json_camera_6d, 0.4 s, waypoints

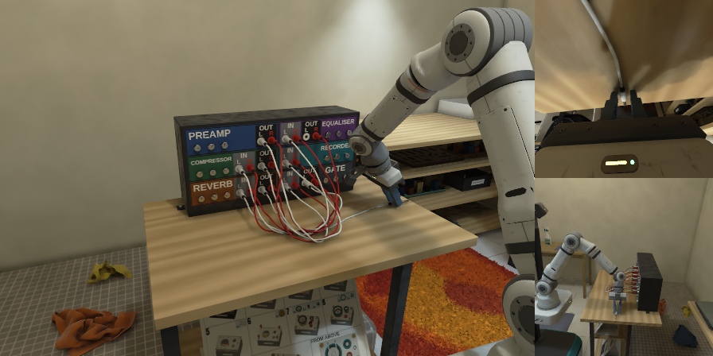R 364 62 982, 50 73 46, -32 -34 88, 22. Base. Camera 422, -1 -94 -35
{"arm": {"position": [0.364, 0.062, 0.982], "rotation": [-0.804, 0.592, -0.063, -0.320, -0.341, 0.884], "gripper": 0.022}, "base": [0.000, 0.000, 0.000]}

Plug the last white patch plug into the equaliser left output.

{"arm": {"position": [0.364, 0.063, 0.982], "rotation": [-0.804, 0.591, -0.063, -0.320, -0.341, 0.884], "gripper": 0.000}, "base": [0.000, 0.000, 0.000]}
